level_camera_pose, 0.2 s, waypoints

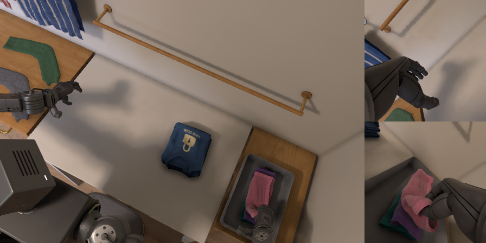R 385 1113 133, 8 99 15, 43 -17 88, 4, tips 8 35 103, 14 49 105, 4 53 105, -11 48 103, -23 47 92. L -369 1017 578, 13 97 22, -50 26 -83, 53, tips 13 -7 105, 18 -72 106, 3 -72 106, -11 -72 102, -22 -72 93. Base. Camera 1999, 7 90 43, 100 -8 0
R596778283508599515543483588004t500500500i500500500m500500500r500500500l500500500 L408754394513597522450526417053t500500500i500500500m500500500r500500500l500500500 B500500500

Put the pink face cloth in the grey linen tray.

R596779282507599514544485589000t508527486i503484494m500491496r500497499 L408754394514597522450526417053l499497499
